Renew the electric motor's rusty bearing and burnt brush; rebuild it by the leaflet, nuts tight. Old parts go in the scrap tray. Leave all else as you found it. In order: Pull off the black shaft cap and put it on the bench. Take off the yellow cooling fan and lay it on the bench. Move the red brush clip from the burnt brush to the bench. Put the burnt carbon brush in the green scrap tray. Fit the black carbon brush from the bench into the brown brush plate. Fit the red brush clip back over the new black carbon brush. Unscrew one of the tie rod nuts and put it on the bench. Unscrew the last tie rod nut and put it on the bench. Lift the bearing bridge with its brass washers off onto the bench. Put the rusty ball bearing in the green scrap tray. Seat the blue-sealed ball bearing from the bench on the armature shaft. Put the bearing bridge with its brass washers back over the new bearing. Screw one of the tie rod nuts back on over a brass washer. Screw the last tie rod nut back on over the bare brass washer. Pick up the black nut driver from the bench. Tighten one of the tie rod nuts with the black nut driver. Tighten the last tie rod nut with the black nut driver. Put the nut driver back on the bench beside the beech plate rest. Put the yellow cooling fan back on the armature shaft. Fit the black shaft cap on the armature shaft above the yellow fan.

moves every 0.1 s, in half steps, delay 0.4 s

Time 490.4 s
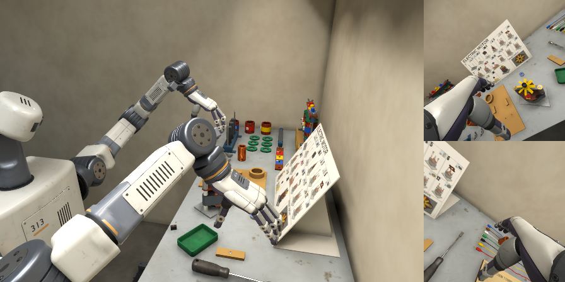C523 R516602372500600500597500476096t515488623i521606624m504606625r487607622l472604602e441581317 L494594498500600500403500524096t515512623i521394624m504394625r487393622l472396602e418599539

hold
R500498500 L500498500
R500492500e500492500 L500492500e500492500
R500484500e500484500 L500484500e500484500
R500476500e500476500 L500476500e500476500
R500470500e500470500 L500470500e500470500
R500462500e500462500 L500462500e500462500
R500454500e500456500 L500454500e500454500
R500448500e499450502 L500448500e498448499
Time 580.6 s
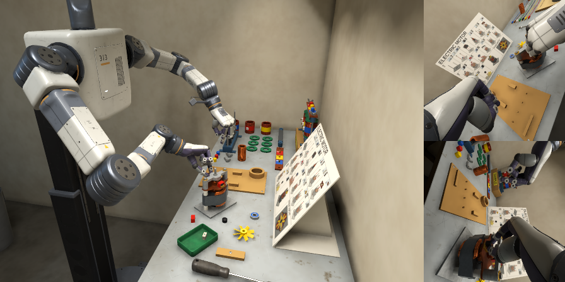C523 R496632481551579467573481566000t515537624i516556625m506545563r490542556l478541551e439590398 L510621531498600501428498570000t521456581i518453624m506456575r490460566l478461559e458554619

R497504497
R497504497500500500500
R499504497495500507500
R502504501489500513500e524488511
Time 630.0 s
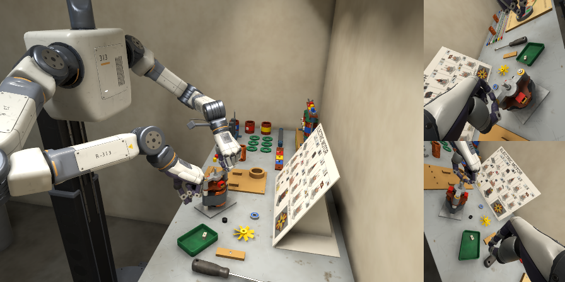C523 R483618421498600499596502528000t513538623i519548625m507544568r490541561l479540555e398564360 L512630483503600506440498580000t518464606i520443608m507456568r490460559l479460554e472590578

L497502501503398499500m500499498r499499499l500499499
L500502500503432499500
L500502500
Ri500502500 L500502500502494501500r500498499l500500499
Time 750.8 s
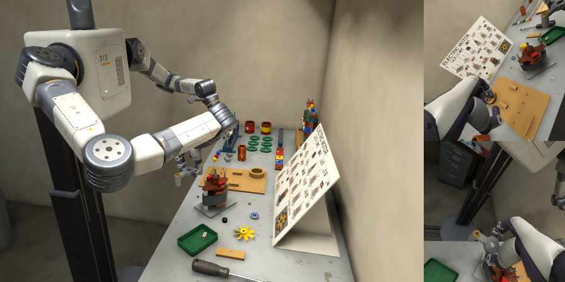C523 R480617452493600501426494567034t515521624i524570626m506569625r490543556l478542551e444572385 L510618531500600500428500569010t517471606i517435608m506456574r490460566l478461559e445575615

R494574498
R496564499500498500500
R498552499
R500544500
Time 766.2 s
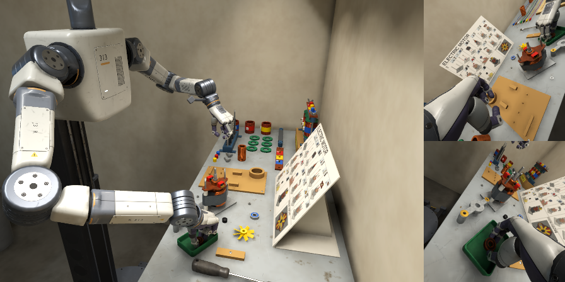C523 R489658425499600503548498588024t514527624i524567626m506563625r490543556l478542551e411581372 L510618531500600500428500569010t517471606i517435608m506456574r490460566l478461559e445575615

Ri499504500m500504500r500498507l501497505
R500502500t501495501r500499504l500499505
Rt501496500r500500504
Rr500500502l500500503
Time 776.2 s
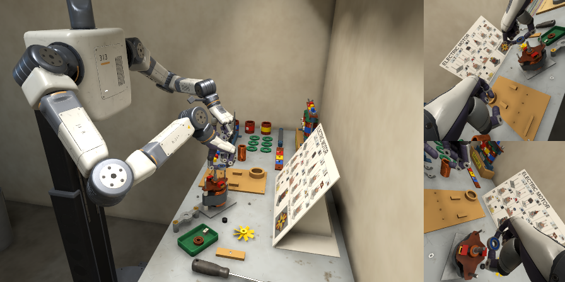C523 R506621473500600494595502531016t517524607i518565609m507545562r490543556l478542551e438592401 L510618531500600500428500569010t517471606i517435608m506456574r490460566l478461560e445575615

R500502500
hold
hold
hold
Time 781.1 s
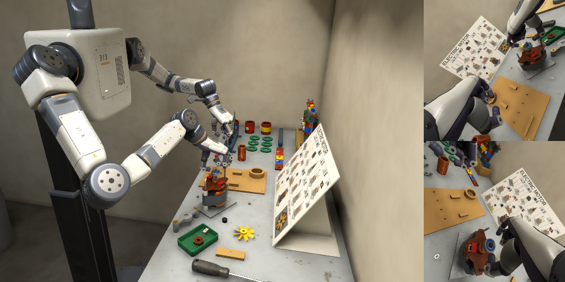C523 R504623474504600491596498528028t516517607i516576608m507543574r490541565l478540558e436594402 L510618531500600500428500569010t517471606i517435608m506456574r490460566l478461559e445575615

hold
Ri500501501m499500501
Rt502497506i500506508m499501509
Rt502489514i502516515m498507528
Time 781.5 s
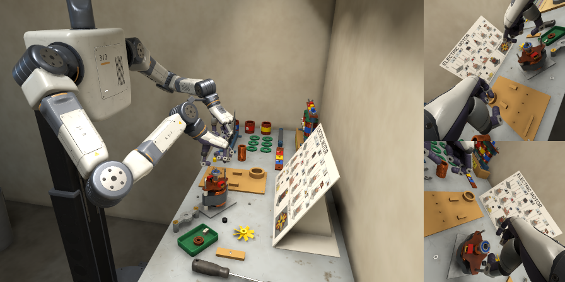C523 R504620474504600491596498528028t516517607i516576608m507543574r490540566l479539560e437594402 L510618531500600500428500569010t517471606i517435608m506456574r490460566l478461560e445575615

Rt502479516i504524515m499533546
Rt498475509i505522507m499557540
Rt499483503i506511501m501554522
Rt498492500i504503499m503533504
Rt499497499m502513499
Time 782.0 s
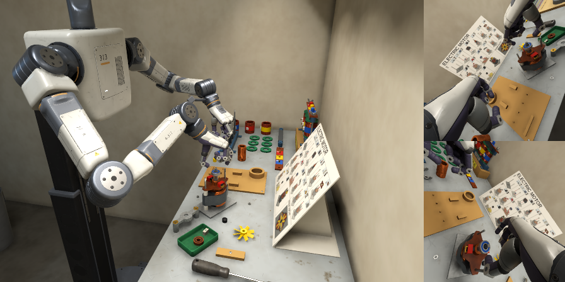C523 R504620474504600491596498528052t518506621i517594624m504551604r490540566l479539560e437594402 L510618531500600500428500569010t517471606i517435608m506456574r490460566l478461559e445575615

hold
Rm500502500
hold
hold
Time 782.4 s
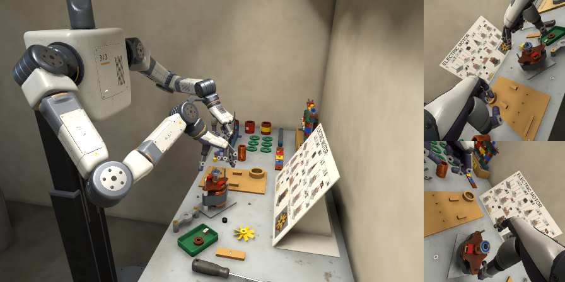C523 R504620474504600491596498528096t516489623i523603625m506605625r490540566l479539560e437594402 L510618531500600500428500569010t517471606i517435608m506456574r490460566l478461559e445575615

R500488500t500518502i501490500m500488500
R500476500500502500500t500519502
R499478502504510501500t500516501m500488500
R499490502506520502500t500512500i500492499m500488500
R497498501507526503500t500513500i500489500m500488500
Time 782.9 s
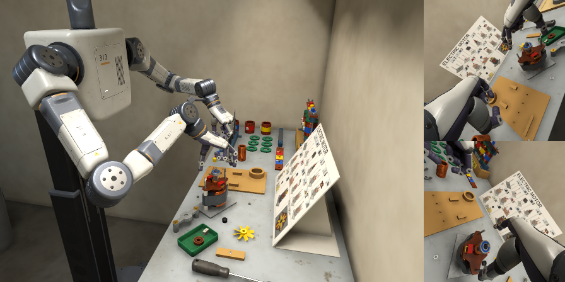C523 R504619474504600491596498528096t515491623i523601626m506604625r490540566l479539560e437594402 L510618531500600500428500569010t517471606i517435608m506456574r490460566l478461559e445575615

R495498502510526502500t500513500i500488500m500488500
R495500502508524501500t500511500i500488500m500488500
R496502500506520500500t500509500i500488500m500488500
R497508501504512500500t500509500i500488500m500488500
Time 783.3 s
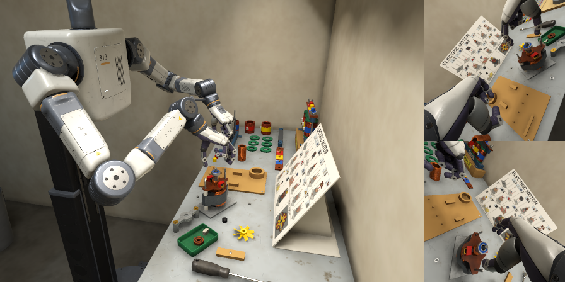C523 R503616474502600494599499517060t515512624i524586625m506587625r490540566l479539560e438595405 L510618531500600500428500569010t517471606i517435608m506456574r490460566l478461559e445575615

R499514502t500507500m500489500
R500512500500502500500t500503499i500497499m500498499
Rt500502500i500496500m500496500
Rt500504499i500497499m500498499
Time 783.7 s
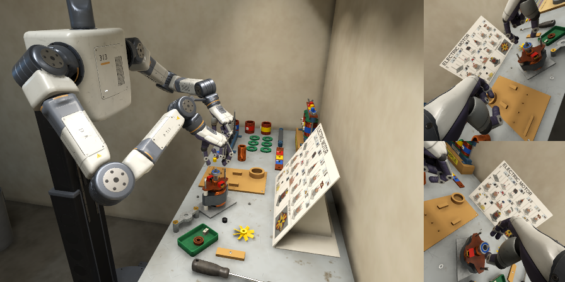C523 R502617475502600499600498503032t515524625i524571626m506572625r490540566l479539560e436597407 L510618531500600500428500569010t517471606i517435608m506456574r490460566l478461559e445575615

Rt501510498i499494499m500494499r500500498l501501498
Rt500501500i500499500m500499500r500500501l501500500
R500502500t499501501i500498501m500497501r500500501e504496495
R500508500t499500501i500498501m500497501l500500501
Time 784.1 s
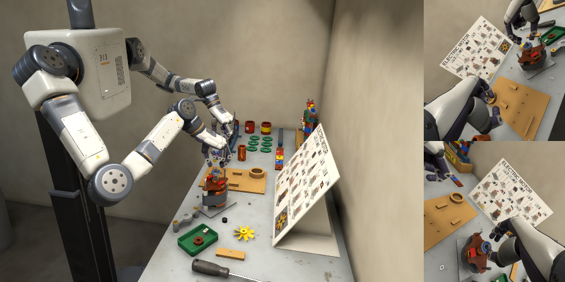C523 R502618475502600499600498502022t515529624i524565625m506566625r490540566l479539560e435598407 L510618531500600500428500569010t517471606i517435608m506456574r490460566l478461559e445575615

R500512500i500496500m500496500
R500514500t501505499i500497499
R500514500t501513496i499494498m500495498r500500497l500500498
R498512499t500503499i500498499m500498499r500500499l500500499
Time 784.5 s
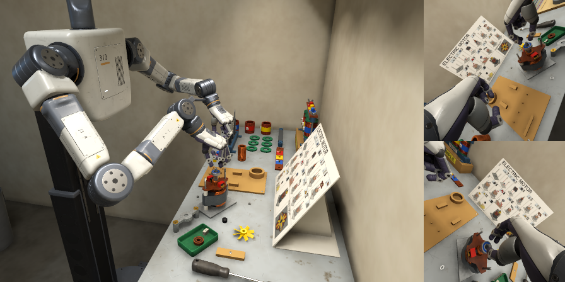C523 R502619475502600499600498502015t515533624i524562626m506562625r490540566l479539560e436597407 L510618531500600500428500569010t517471606i517435608m506456574r490460566l478461560e445575615

R498510499t500506498i499496499m500496498r500500498l500500498
R500510500t501500500i500500501m500499500r500500498l500501498
Rt500502499i500499500
R502506501t500503499i500499500r500501498l500501498
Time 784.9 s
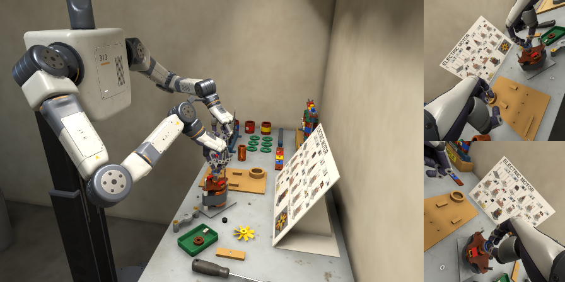C523 R502621475502600499600498502002t516540622i523557624m506557624r490540564l479539558e434598407 L510618531500600500428500569010t517471606i517435608m506456574r490460566l478461559e445575615

Rt500505499i500498499m500498500r500501498
R500502500t500506498i500498499m500498499r500500497l500500498
Rt500507498i500497499m500497499r500500497l500501498
R500502500502500501500t500503499i500499500m500498499l501501498
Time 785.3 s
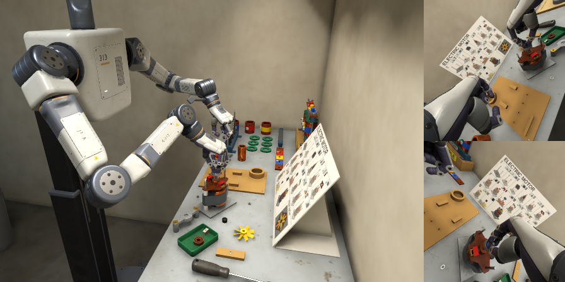C523 R502623475502600499600498502002t516540622i523556624m506557624r490541562l478540556e434598407 L510618531500600500428500569010t517471606i517435608m506456574r490460566l478461559e445575615

R501506498510500497500t499500500i500501501m500499500r500501498l501501498
R501512496516500497500t499499501i500502501m500500501
R503516499507500509500t499498501m500501501r500501500l500499500
R504520501490500520500t499496501i501504501m500503501r500500502l500499502
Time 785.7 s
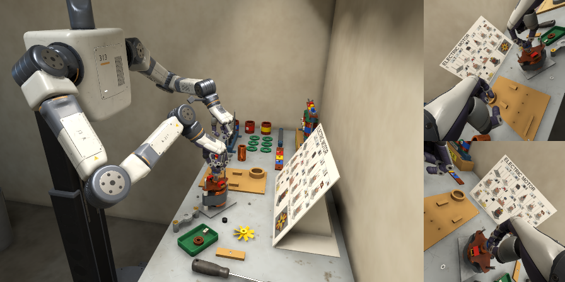C523 R502623475502600500600498502000t516541622i523554624m506556624r490541559l478541554e434599407 L510618531500600500428500569010t517471606i517435608m506456574r490460566l478461560e445575615

R502524505478500513500r500499504l500499503 L504502500
R498526506474498495500r500499504l500499504
R494526500488498481500r500499503
R491526495506500479500t500500501i501504502
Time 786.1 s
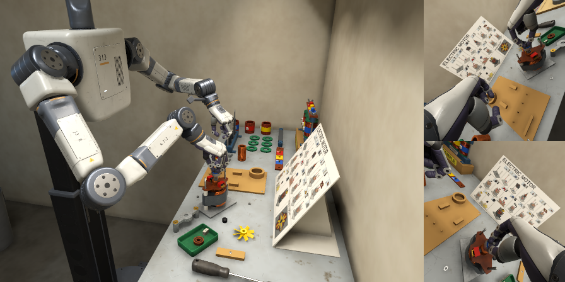C523 R502624475498600504600502502002t515539623i523555624m506555624r490542559l479541553e434598407 L509618531500600500428500569010t517471606i517435608m506456574r490460566l478461559e445575615

R495526490520500493500t501504499i500502501m500500501l501500500
R504528491522500510500t501506498i500499500m500498500r500500497l501501498
R508530495510500523500t501504499i499500500
R506528500492500527500t500501500i500501501m500501501l500500498
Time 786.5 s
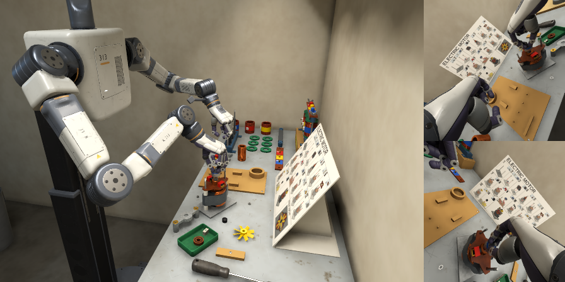C523 R502624476508600496600493503003t515538623i523555624m506557623r490541563l478540557e433599407 L509618531500600500428500569010t517471606i517435608m506456574r490460566l478461559e445575615

R500526504478500513500t500499501i500502501r499501498l500500498
R497528503475500497500i501503501l500500499
R493530497487500482500t500499500m501503502r500501500
R494530493505500481500r500500502l500500501
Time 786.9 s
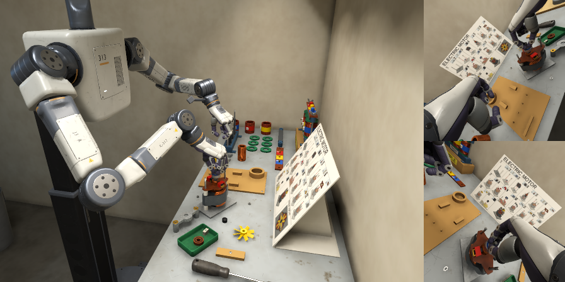C523 R502625475498600504600502502000t516539623i523554624m506554622r491541560l479540555e433599406 L509618531500600500428500569010t517471606i517435608m506456574r490460566l478461559e445575615

R497530490518500492500t499497501i501503501m500502502l500499502
R504530491522500510500t499499501i500502501r500499502
R507530494508500524500t500503500i499499500m500499501r500500501
R505532498492500527500t501508498i499496499m500498500r500501498l501501498
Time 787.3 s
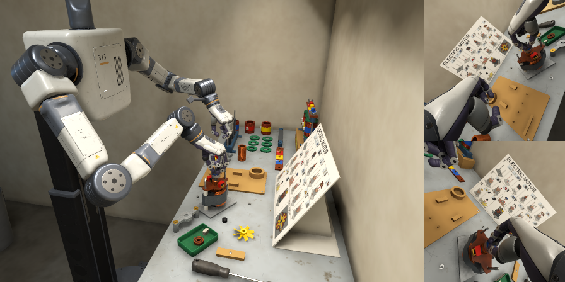C523 R502625475508600497600492502001t516540622i523555624m506556623r490541560l479540554e432599407 L509618531500600500428500569010t517471606i517435608m506456574r490460566l478461560e445575615

R501532503477500515500t501507498i500498500m500499501r500500497
R497532503475500499500t500505499i500499500m500501502r500500497
R492532499487500484500t500503499i500502501m500502502r500501498l500501498
R492532493505500481500t500501500i500503501m500503502
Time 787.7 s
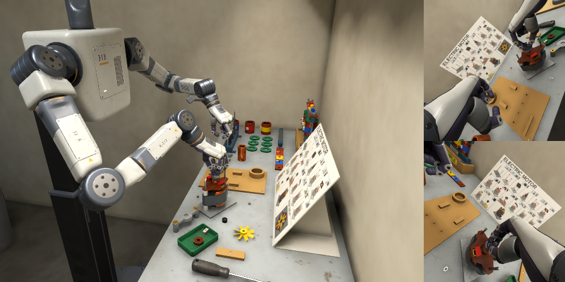C523 R502625475499600504600501502002t516538623i523555624m506554622r490541561l478540556e433598406 L509618531500600500428500569010t517471606i517435608m506456574r490460566l478461559e445575615

R495532490520500493500r500501500l500500501
R502532490522500509500t500498501i501502501r500499502
R507532494509500523500t499496501i501502500m501503502r500499503l500499503
R507532498491500529500r500499504l501499503
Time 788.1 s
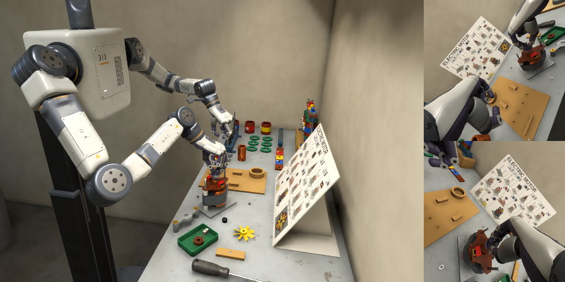C523 R502625476507600496600493502001t516539623i523555624m506556623r490542558l479541553e433599407 L509618531500600500428500569010t517471606i517435608m506456574r490460566l478461560e445575615

R501532503477500517500
R497532503475500499500t500501500i500502501m500503503
R492532499487500482500t500507499i500500501m500501503
R492532493506500479500t501513496i499497499m500498500r500500498l500500498
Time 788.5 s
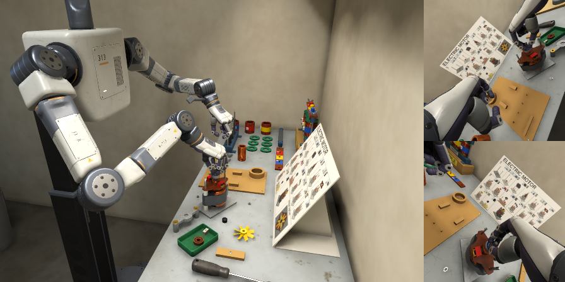C523 R502626475499600504600501503002t516538623i523555624m506554621r490541561l478540556e433598406 L509618531500600500428500569010t517471606i517435608m506456574r490460566l478461559e445575615

R495534490518500492500t502515494i499495498m500496499r500500497
R502532490522500510500t501508497i499498499m500498500l500500498
R507532494510500525500t499498501i501504502m500501502r500500497l500501498
R505532498491500529500t500501500i501503501m500500502l500501498
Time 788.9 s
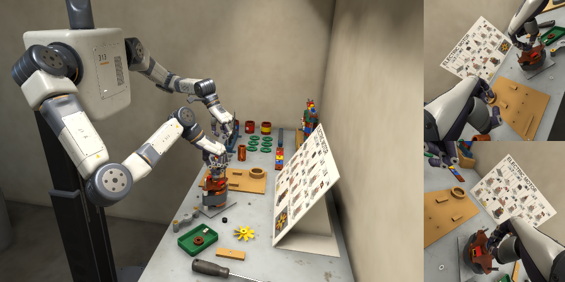C523 R502626476508600497600492503000t516540623i523554624m506555623r490541562l479540556e433599406 L509618531500600500428500569010t517471606i517435608m506456574r490460566l478461560e445575615

R501532503479500516500t500507498i500499500m500498502r499501498
R497534503475500499500t500510497m500498502l500501498
R493534497487500484500r500501498
R492534493505500481500t500509497r500501498
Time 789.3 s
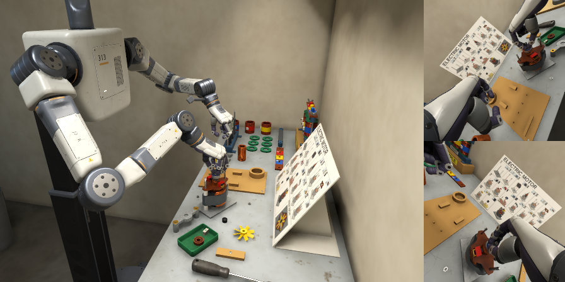C523 R502626475499600504600501503000t516539623i523553623m506555621r490541559l479540553e434598405 L509618531500600500428500569010t517471606i517435608m506456574r490460566l478461559e445575615

R495532490520500493500t499503499i500503501m500501502r500501498l500501498
R500532489522502510500t499496502i501506502m500503503r500501500l501500500
R505532493510502523500r500499504l501499503
R504532500492500527500t499498501i501502501m500503503r500499505l501498505
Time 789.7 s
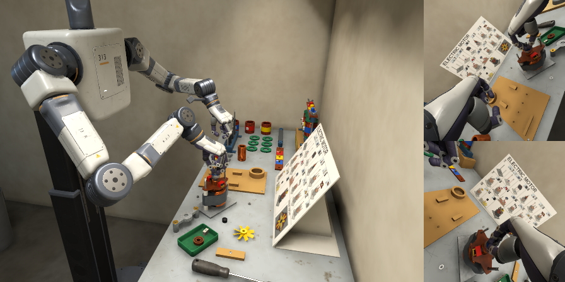C523 R502626476507600496600493503000t516540623i523552623m506555622r490542557l478541552e433599406 L509618531500600500428500569010t517471606i517435608m506456574r490460566l478461560e445575615

R501534503477500515500t499500500m500502503r500499504
R497534503475500499500t499500500m500503503
R493534497487500484500t499500500i501503501m501504503
R492534493505500481500t499499500r500500501l500500501
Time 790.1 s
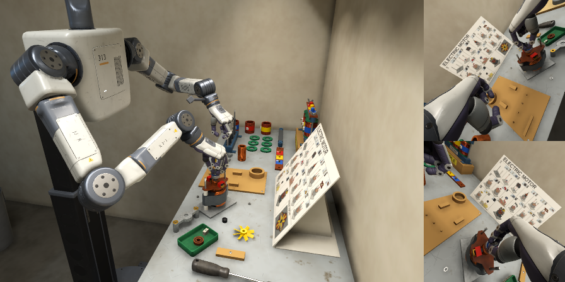C523 R502626475499600504600501502002t516538624i523554624m506554621r490542559l479541554e434598405 L509618531500600500428500569010t517471606i517435608m506456574r490460566l478461559e445575615

R495534490517500494500i500503501
R500532489522500510500m500503503r500499502
R505532493510500523500t499502500i500499500m500501502
R505532498492500527500t500506499i500498499m500500502r500500499l500500499
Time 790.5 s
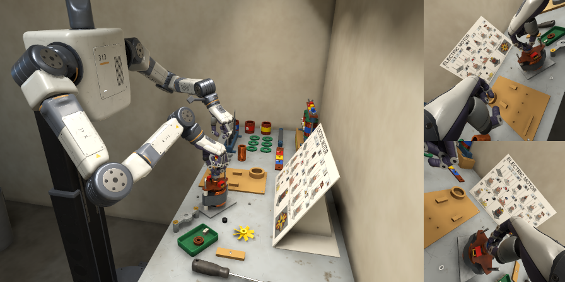C523 R502626476508600496600492502002t517539623i524556625m506555622r490541561l479540556e433599406 L509618531500600500428500569010t517471606i517435608m506456574r490460566l478461559e445575615

R499534502477500517500t500510497i500497499m500499502r500500497l500501498
R495534502475500499500t500508497i500499499m500501502
R492534499489500485500t499505499i500500501m500502503r500500497l501501498
R491532495503500480500t499503499i500502501m500503503l500501498
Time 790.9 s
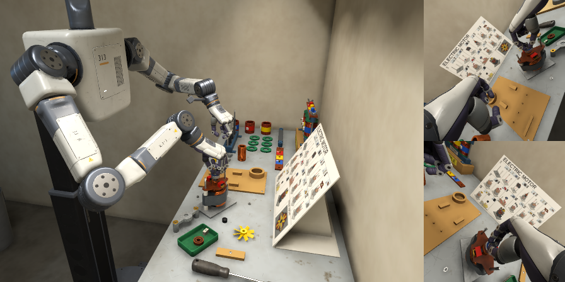C523 R502626475499600504600501502002t516537623i523555624m506554621r490541563l478540556e434598405 L509618531500600500428500569010t517471606i517435608m506456574r490460566l478461559e445575615

R495532492508500495500t499504499m500501502r500501498l500500498
R501534492507500511500t499503500m500501502
R504532495503500516500t499501500i500501500
Rt499502500
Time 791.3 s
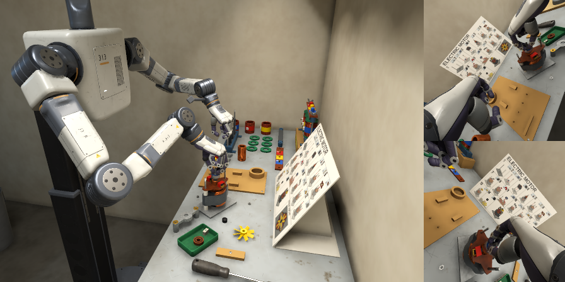C523 R502626476508600496600493502001t516539623i523555624m506555622r490541559l479541554e433598406 L509618531500600500428500569010t517471606i517435608m506456574r490460566l478461560e445575615

Rt499501500
Rt499501500m501502503r499500501l501500501
Rt499500500m501503503l501499502
R498532493504502501500t499499500i500502500r500500502
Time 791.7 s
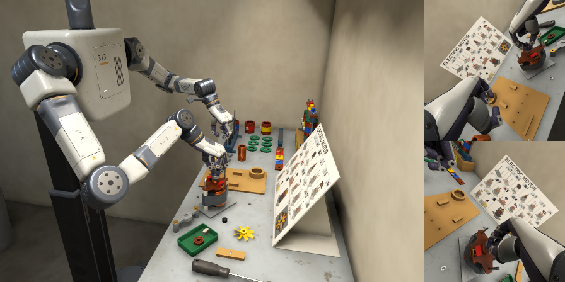C523 R502626475503600500600497503002t516538623i523555624m506555621r490541558l478541552e433598405 L509618531500600500428500569010t517471606i517435608m506456574r490460566l478461560e445575615

R497534490513502501500i500502501r500500502l500499502
R498532489512502507500t499502500i500501501m500502503
R501532492499500519500t499507499i500498500m500500503
R501534498484500520500t500513496i499495498m500498501r500500499l500501499
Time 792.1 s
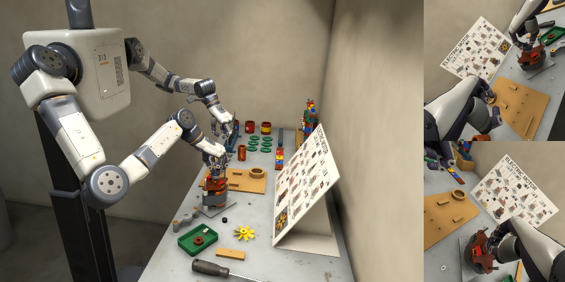C523 R502626475504600501600496502002t517538623i523555624m506555621r490541559l479540554e433598405 L509618531500600500428500569010t517471606i517435608m506456574r490460566l478461559e445575615

R497534501474500507500t500512496i500496499r500501497l501501498
R494534500480500490500t500508497i500499500m500501502
R491534495497500480500t499502499i501504501m500502503r500501497l500501498
R493534489512500485500t498497501i501506502m500504504r500500499l500500499
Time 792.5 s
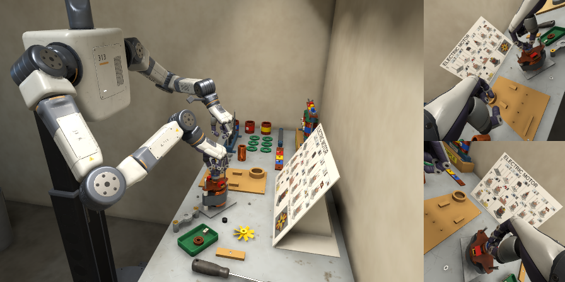C523 R502626475498600502600502502001t516538624i523554624m506553621r490541561l478540555e434597405 L509618531500600500428500569010t517471606i517435608m506456574r490460566l478461560e445575615

R499532487523500502500r500499502l500499502
R504532489517500517500t499500500i500501500m500502503r500499504l501499503
R505534493500502528500m500502503r500500502
R502534501483500523500t499500500r500500501
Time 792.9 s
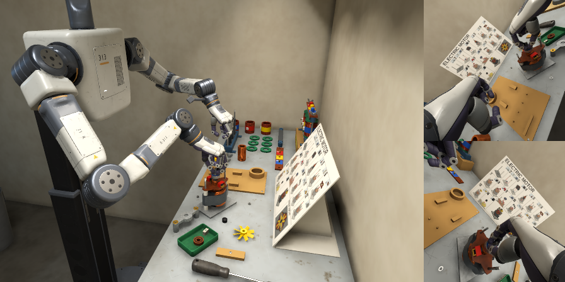C523 R502626475509600499600491502002t517539623i523555624m506556622r490542557l478541552e432599404 L509618531500600500428500569010t517471606i517435608m506456574r490460566l478461559e445575615

R497534501474500507500t499503499i500499500m500503503
R492534499480500490500t500509498i499497500m500501503r500500499l500500499
R489534494496500481500t500515495i499494498m500499501r500501498l500501498
R492534488512500485500m500498501r500501497
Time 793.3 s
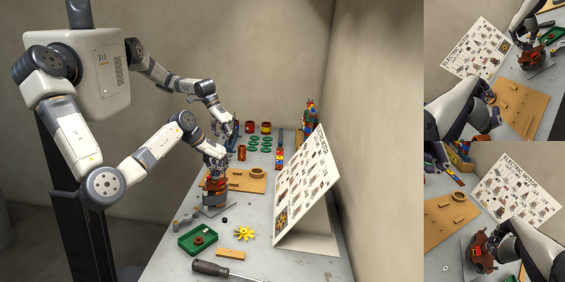C523 R503626475498600502600502502003t516537623i523556624m506553620r490541561l479540555e434597405 L509618531500600500428500569010t517471606i517435608m506456574r490460566l478461560e445575615

R497532486523500502500t499508498i500499500m500499502l500501498
R502532490516502519500t499498501i501505502m501502503r500501497l500501498
R506532496499502530500r500500499l500500499
R502534501484500524500i501504501r500499502l501499501
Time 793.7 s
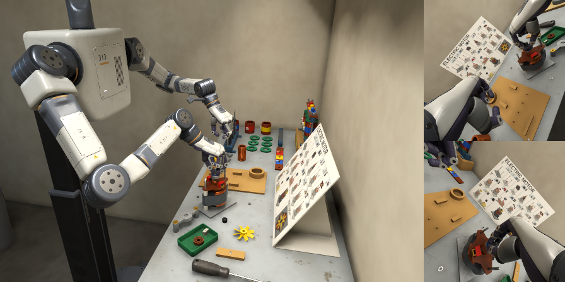C523 R502626475509600499600491502000t517540623i523552623m506555621r490542559l478541553e432598404 L509618531500600500428500569010t517471606i517435608m506456574r490460566l478461560e445575615

R497534501474500507500t498497501i500503501m500504505r500499504l501498503
R492534499480500490500r500499505l501499504
R489534494497500480500l500499504
R493534491508500486500r500499503
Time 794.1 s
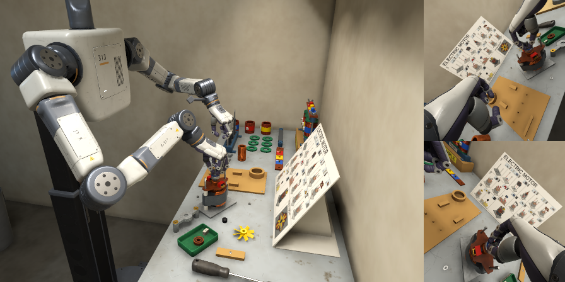C523 R502626475498600502600502502001t517538624i523554624m506553620r490542558l478541552e435597405 L509618531500600500428500569010t517471606i517435608m506456574r490460566l478461560e445575615

R498534489509500505500
R503534493504500517500
hold
hold
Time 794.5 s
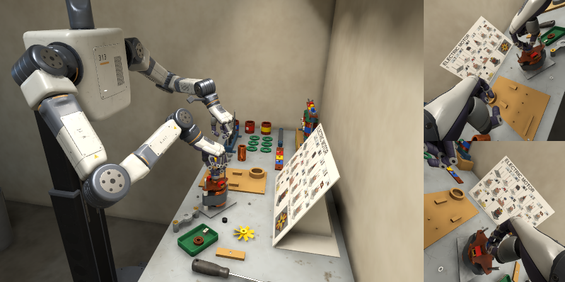C523 R502626475509600498600491502003t517538623i523557625m506554622r490541563l479539557e432598404 L509618531500600500428500569010t517471606i517435608m506456574r490460566l478461559e445575615

hold
hold
R497512492
R497492492
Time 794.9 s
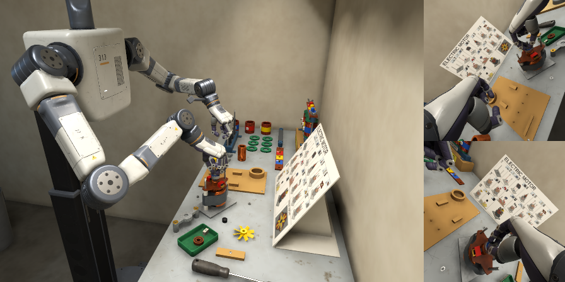C523 R502626475504600500600496502003t517537624i523557625m506553621r490540564l479539557e433598404 L509618531500600500428500569010t517471606i517435608m506456574r490460566l478461560e445575615

R500488496499500504500r500500501l500500501
Rt499498500i500502500m500504502r500500502l500500502
hold
Rr500500502
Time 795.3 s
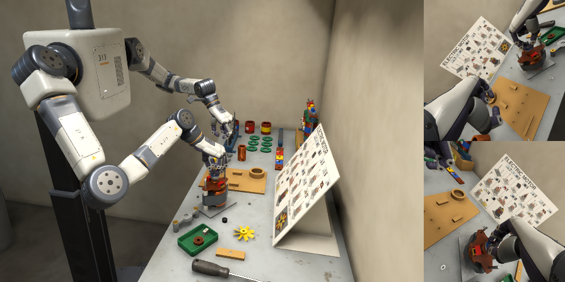C523 R502625474502600500600498502006t516536624i523557625m506555624r490540564l479539557e433598404 L510618531500600500428500569010t517471606i517435608m506456574r490460566l478461559e445575615

R500500500
hold
R502502501 L502500501
R503508503501500498500 L500500500
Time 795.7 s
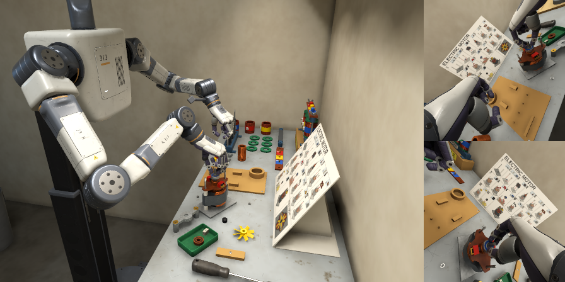C523 R501624474502600499600498502011t515534624i523559625m506559626r490540566l478539559e434597404 L510618531500600500428500569010t517471606i517435608m506456574r490460566l478461559e445575615

R504512506501500496500
R503516503
R502516501
R500518500t500501500
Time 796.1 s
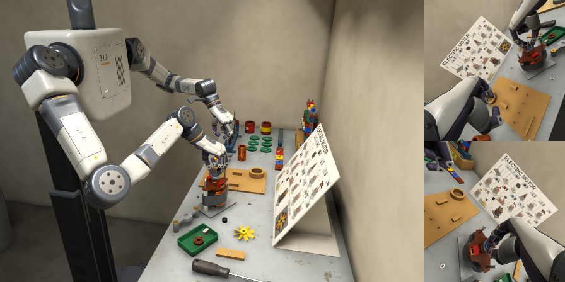C523 R502625474502600500600498502011t515534624i523559625m506559626r490540566l478539559e434597405 L510618531500600500428500569010t517471606i517435608m506456574r490460566l478461560e445575615

R500524500m501501500
R500530500
R499532497502500501500
R498536493511500500500
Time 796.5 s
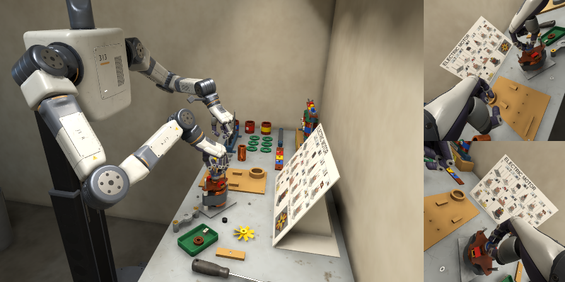C523 R503626475504600500600496502011t515534624i523559625m506559625r490540566l478539559e433598405 L509618531500600500428500569010t517471606i517435608m506456574r490460566l478461560e445575615

R501538492514502503500t500499501m500502502
R502538494503502514500t501506498i500497499m500499500r500500499
R505538498488500521500r500500497l501500498
R504536501475500510500
